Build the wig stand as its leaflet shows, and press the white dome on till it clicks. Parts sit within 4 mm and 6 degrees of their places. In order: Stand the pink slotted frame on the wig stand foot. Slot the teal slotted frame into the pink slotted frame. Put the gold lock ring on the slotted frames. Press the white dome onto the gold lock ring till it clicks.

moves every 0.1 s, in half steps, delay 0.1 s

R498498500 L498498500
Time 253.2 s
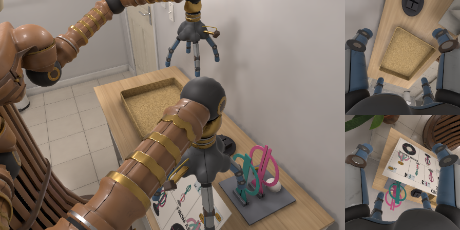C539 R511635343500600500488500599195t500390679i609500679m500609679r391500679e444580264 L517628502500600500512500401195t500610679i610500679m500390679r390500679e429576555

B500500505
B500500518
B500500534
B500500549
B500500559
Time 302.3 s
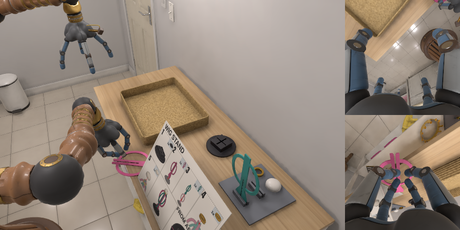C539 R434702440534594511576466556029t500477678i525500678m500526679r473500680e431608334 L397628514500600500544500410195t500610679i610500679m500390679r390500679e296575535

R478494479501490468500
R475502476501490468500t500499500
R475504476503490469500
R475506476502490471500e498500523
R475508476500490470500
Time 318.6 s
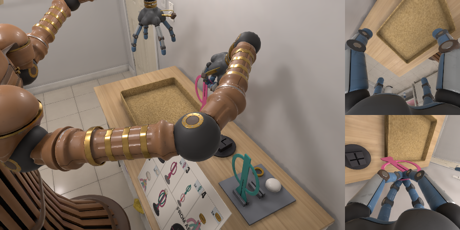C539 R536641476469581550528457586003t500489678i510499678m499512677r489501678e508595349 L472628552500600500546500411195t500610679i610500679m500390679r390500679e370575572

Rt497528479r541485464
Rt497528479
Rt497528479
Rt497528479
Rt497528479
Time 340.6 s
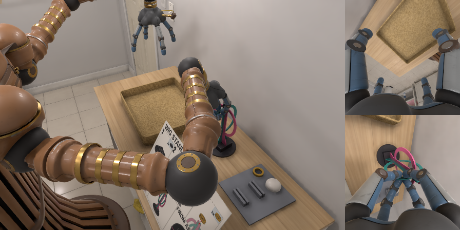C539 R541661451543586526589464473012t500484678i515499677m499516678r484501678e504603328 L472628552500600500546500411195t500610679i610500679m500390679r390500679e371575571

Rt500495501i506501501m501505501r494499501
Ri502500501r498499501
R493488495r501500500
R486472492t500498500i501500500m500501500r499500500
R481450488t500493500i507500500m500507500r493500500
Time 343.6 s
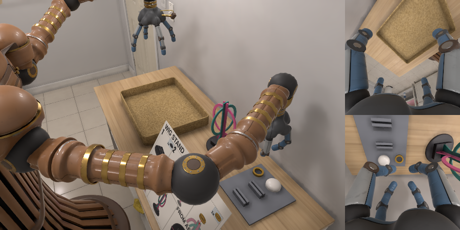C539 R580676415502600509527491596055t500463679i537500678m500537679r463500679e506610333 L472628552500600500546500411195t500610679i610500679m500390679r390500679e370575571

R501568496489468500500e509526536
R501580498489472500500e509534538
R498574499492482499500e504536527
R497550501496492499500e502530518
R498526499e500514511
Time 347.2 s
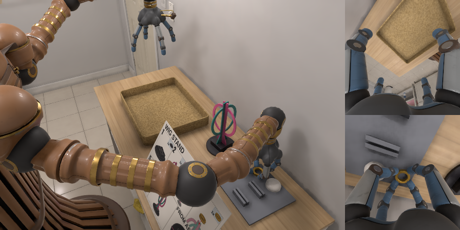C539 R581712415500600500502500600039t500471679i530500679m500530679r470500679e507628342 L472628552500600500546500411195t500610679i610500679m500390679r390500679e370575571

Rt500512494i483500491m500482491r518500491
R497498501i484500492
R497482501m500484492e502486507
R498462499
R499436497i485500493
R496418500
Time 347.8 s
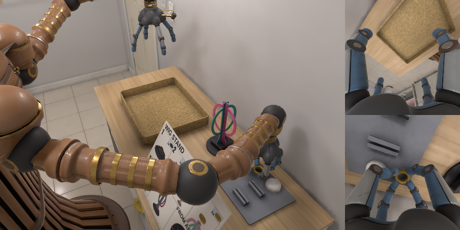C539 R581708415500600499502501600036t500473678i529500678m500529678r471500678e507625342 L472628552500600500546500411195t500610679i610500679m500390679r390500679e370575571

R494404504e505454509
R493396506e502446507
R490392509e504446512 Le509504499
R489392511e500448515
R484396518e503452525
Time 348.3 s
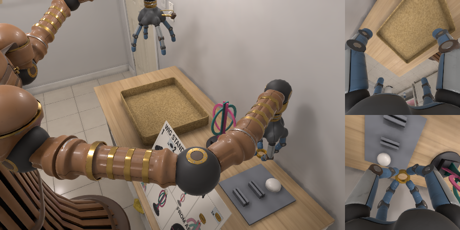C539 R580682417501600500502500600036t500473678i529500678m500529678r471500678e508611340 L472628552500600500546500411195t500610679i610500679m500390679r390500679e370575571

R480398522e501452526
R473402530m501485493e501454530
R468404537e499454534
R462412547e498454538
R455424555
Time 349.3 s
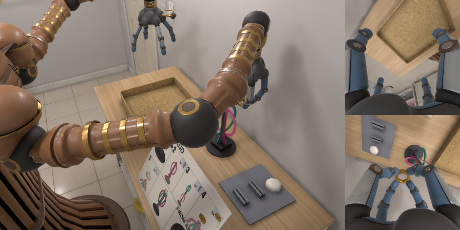C539 R560638443501600499502501600036t500473678i529500678m500529678r471500678e507588354 L472628552500600500546500411195t500610679i610500679m500390679r390500679e370575572

R450526562e504516540
R471536536
R487534510
R496522499
R497508497
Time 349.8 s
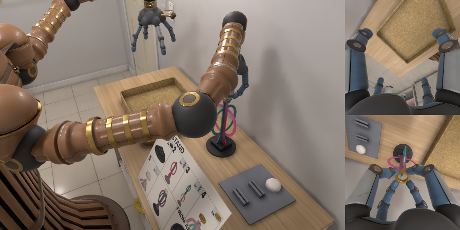C539 R549645456500600499502501600036t500473678i529500678m500529678r471500678e508591362 L472628553500600500546500411195t500610679i610500679m500390679r390500679e370575571

R497502497
R499500497502500501500
hold
hold
Rm502485493r516499492
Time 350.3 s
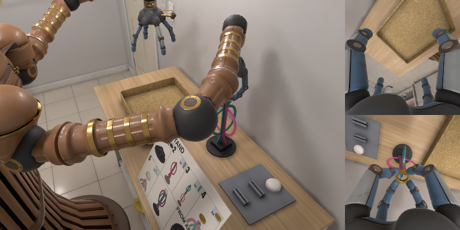C539 R549646456500600500502500600036t500473678i529500678m500529678r471500678e508592361 L472628552500600500546500411195t500610679i610500679m500390679r390500679e370575572

hold
hold
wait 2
R498500495
hold
R499498497
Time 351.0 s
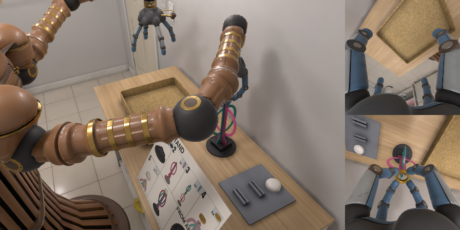C539 R549646456500600500502500600036t500473678i529500678m500529678r471500678e508592361 L472628552500600500546500411195t500610679i610500679m500390679r390500679e370575571

hold
hold
R499500497
R499504497
R499506497
R496508499
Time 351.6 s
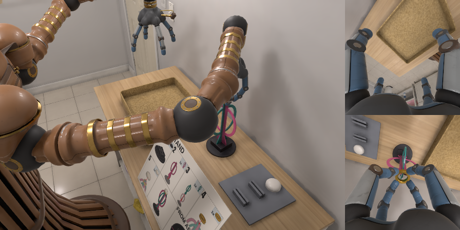C539 R549647456500600500502500600036t500473678i529500678m500529678r471500678e508592361 L472628552500600500546500411195t500610679i610500679m500390679r390500679e370575571

R496510499
R499510497
R499508497
R499508497t500511494i485502493m501485493r516498492
R499508497
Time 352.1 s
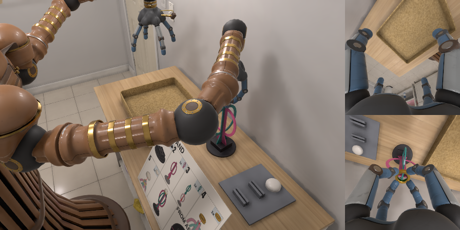C539 R549650456500600500502500600036t500473678i529500678m500529678r471500678e508594360 L472628552500600500546500411195t500610679i610500679m500390679r390500679e370575571

R499510497
R498510499e501502509
R498510499
R499508497
R497508497
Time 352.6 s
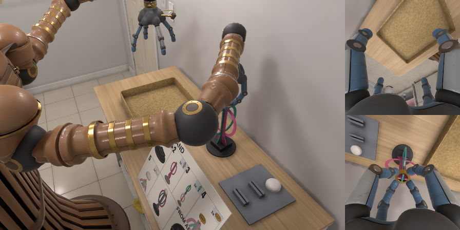C539 R549653456500600500502500600036t500473678i529500678m500529678r471500678e508595360 L472628552500600500546500411195t500610679i610500679m500390679r390500679e370575571

R497506497
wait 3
Rt500505498i492500497m501492497r508499497
Rt500499500i499500500m500499500r501500500
Ri501500500m500501500r499500500
Rt500499500i502500500m500502500r499500500
Rt500498500m500502500r498500500
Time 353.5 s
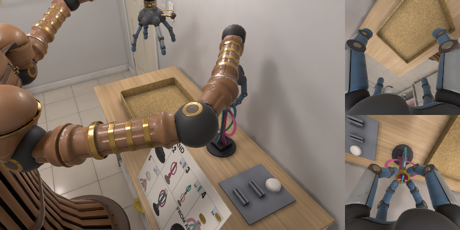C539 R549654456500600500502500600040t500471678i530500678m500530678r470500678e508596360 L472628552500600500546500411195t500610679i610500679m500390679r390500679e370575571

Rt500497500i503500500m500503500r497500500
R498500499t500494500i505500500m500505500r494500500
Rr495500500
Rt500496500
hold
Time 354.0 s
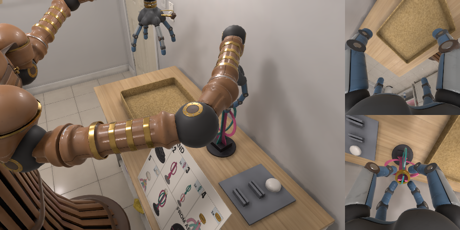C539 R549654456500600500502500600051t500465678i535500678m500535678r464500678e508596360 L472628552500600500546500411195t500610679i610500679m500390679r390500679e370575571

R499488497
R499472497
R500458496
R504448491
R517452472t500493500i507500500m500507500r493500500e496474500
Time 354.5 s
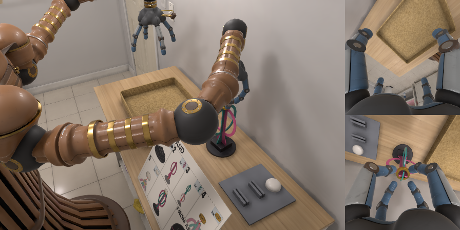C539 R549648456500600500502500600053t500464678i536500678m500536678r464500678e508594360 L472628552500600500546500411195t500610679i610500679m500390679r390500679e370575571

R536466446500502500500t500491500i509500500m500509500r492500500
R550482427500508500500t500493501
R558494418500512500500e500506468
R561504416500512500500e498504467
R560510414500514500500e499510470
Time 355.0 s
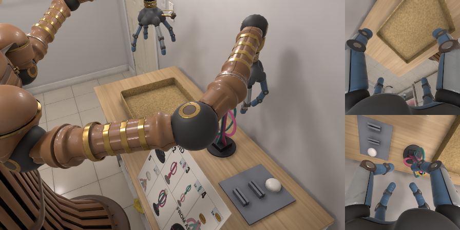C539 R562642439500600500509500600070t500456679i545500678m500545678r456500678e507590353 L472628552500600500546500411195t500610679i610500679m500390679r390500679e370575571

R558516418499516497500e498514471
R558522419499514497500e499516476
R555532421500514500500e501520481
R553542424500516500500e500528483
R549552429499514497500e504530489
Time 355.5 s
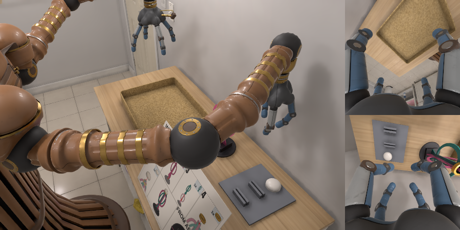C539 R579649416499600501523500597070t500456679i545500678m500545678r456500678e506593343 L472628552500600500546500411195t500610679i610500679m500390679r390500679e370575572

R542564437499514497500e506536491
R536576447499514497500e505544493
R530584456499514497500e505548498
R521592468499514497500e504552500
R513596477501514498500e507552505
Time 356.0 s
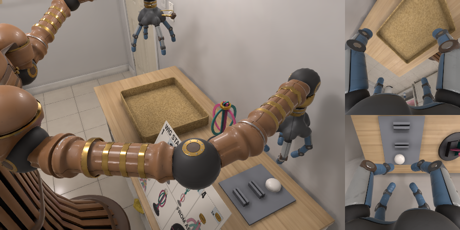C539 R590670401500600500536500593070t500456679i545500678m500545678r456500679e507604338 L472628552500600500546500411195t500610679i610500679m500390679r390500679e370575571

R508596486500512500500
R503594493501510498500
R499580497501506498500
R496554499
R496528500
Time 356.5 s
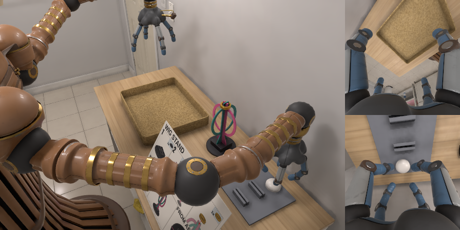C539 R592695398499600500544500590070t500456679i545500678m500545678r456500678e507618337 L472628552500600500546500411195t500610679i610500679m500390679r390500679e370576571

R496512500
R498502499
hold
R497498501
hold
hold
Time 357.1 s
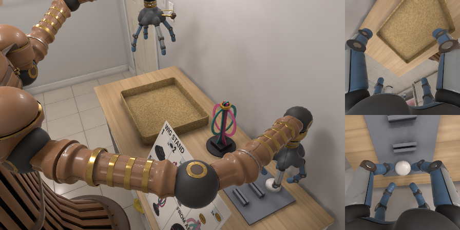C539 R592698398500600500544500590070t500456679i545500678m500545678r456500679e507621337 L472628552500600500546500411195t500610679i610500679m500390679r390500679e370576571

R498498499
hold
R498508499e503498514
R496526500e504512517
R496540499e502526516
R498548499e502530518
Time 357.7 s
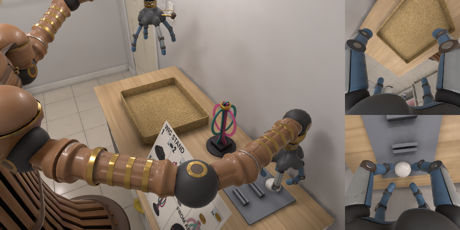C539 R592702398500600500544500590070t500456679i545500678m500545678r456500678e507621337 L472628552500600500546500411195t500610679i610500679m500390679r390500679e370575571

R498542499
R496532500
R496522499
hold
Rt500499500
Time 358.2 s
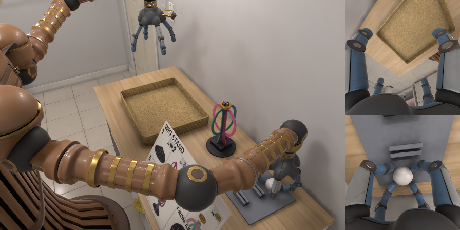C539 R592712398500600500544500590069t500456679i545500678m500545678r456500678e506627339 L472628552500600500546500411195t500610679i610500679m500390679r390500679e370575572

Rt500503500i498500501m500498501r502500501
Rt500505500i496500500m500496500r504500500
hold
Rt500505500i495500500m500495500r505500500
Rt500505500i495500500m500495500r505500500
R497500501500500500500t500505500
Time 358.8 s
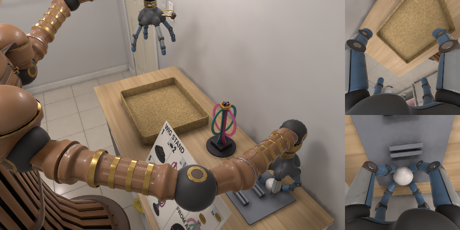C539 R592712398500600500544500590061t500461679i541500679m500541679r459500679e506627339 L472628552500600500546500411195t500610679i610500679m500390679r390500679e371575572

Rt500505500i495500500m500495500r505500500
Rt500502500i495500500m500495500r505500500
Rt500500499i499500500m501500500r505500500
Rt500504498i496500498m500496498r503500498
Rt500510496i488500495m500488495r511500495
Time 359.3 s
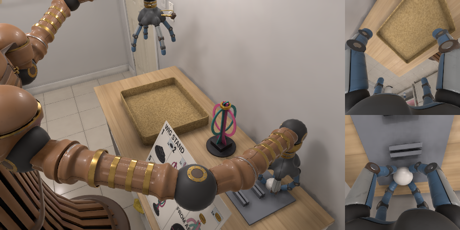C539 R592711398500600500544500590054t500464679i537500679m500538679r465500679e506627339 L472628552500600500546500411195t500610679i610500679m500390679r390500679e370575572

Rt500516494i479500491m500479491r519500491
R498498499t500516493i477500490m500477490r521500490
R498482499
R497460501
R496434500
R496414500e505454504
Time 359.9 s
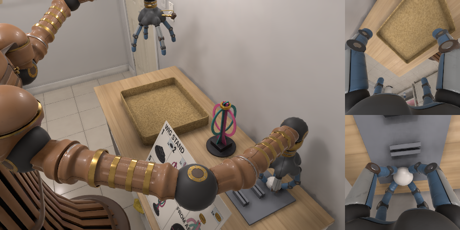C539 R592708398500600500544500590050t500467678i536500678m500537678r466500678e507625338 L472628552500600500546500411195t500610679i610500679m500390679r390500679e370575572

R494400504e505448509
R490392509e505448510
R488392515e503448514
R484394518e503450519
R479396526e502446522
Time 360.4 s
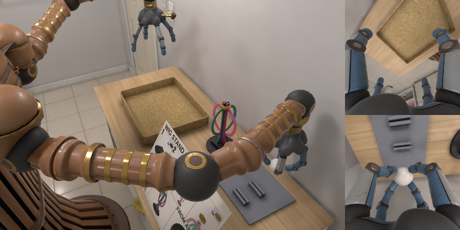C539 R590681400500600500544500590050t500467678i536500678m500537678r466500678e507611336 L472628552500600500546500411195t500610679i610500679m500390679r390500679e370575572

R472400532
R467404541
R461412549
R456420558e501458537
R448430566e500460539
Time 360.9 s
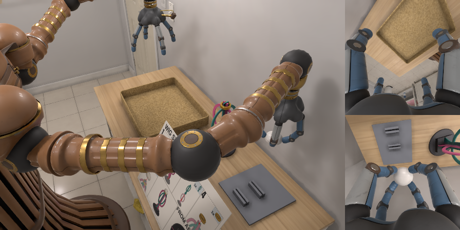C539 R583654411500600500544500590050t500467678i536500678m500537678r466500678e506597339 L472628552500600500546500411195t500610679i610500679m500390679r390500679e370575571

R444442572e501472541
R440454577e503478546
R439466579i478501490r521498490e504484549
R435476582e505492552
R435486584e505496553
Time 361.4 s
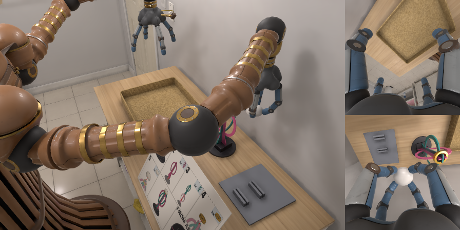C539 R567639431500600500544500590050t500467678i536500678m500537678r466500678e506588348 L472628552500600500546500411195t500610679i610500679m500390679r390500679e370575571

R435494584e504500555
R439510579e505508553
R446526567e506516545
R467534541
R485534516
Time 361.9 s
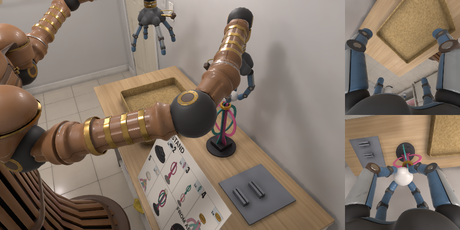C539 R551640454500600499544500590050t500467678i536500678m499537678r466500678e507588360 L472628552500600500546500411195t500610679i610500679m500390679r390500679e370575571

R496522500
R500508496
R499502497i478500490m502478490
hold
hold
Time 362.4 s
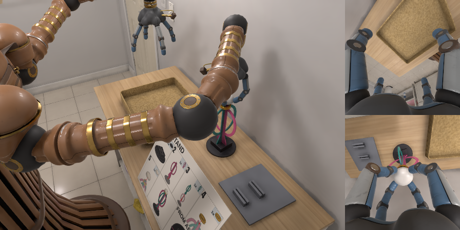C539 R549646456500600500544500590050t500467678i536500678m499537678r466500678e508591361 L472628552500600500546500411195t500610679i610500679m500390679r390500679e370575571

hold
hold
R497498497
R496500494
R496504494
R497508497
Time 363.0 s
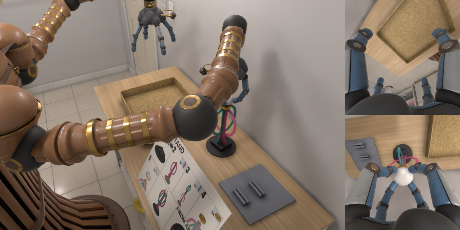C539 R549646456500600500544500590050t500467678i536500678m500537678r466500678e508591361 L472628552500600500546500411195t500610679i610500679m500390679r390500679e370575571

R499508497
R499508497
R499508497
R498508499
R498508499
